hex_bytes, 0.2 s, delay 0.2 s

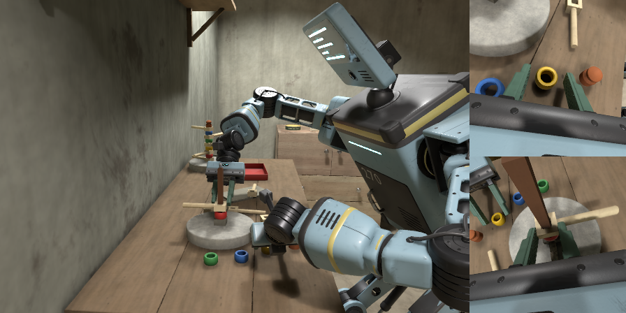R -36 350 944, -10 64 -76, -99 0 13, 32. L 88 421 822, -8 64 76, 99 -1 12, 53. Base. Camera 1225, 0 23 97, 100 0 0

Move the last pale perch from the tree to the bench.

98F8026B4800800800CA687B7B57AF800800800854800800800
